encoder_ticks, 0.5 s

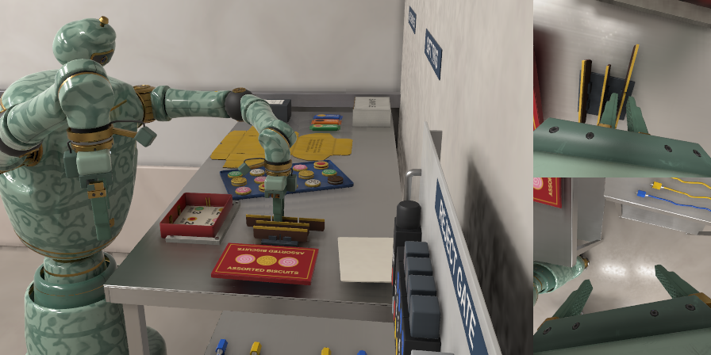R joints 128 31 -87 25 147 -150 10, 641 -437 269, 0 1 -100, 71 -70 -1, 110. L joints 109 19 -98 64 -116 103 -148, 647 129 38, 0 0 -100, -31 95 0, 17. Torso joints 181. Base. Camera 1315 -1041 651, -48 80 -35, 86 50 -3
3509,2405,1062,2335,3717,343,2158,110,3290,2260,936,2782,725,3216,359,17,181,0,0,2048

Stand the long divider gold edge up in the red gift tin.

3511,2407,1061,2339,3720,341,2162,110,3316,2262,952,2785,715,3260,343,0,181,0,0,2048
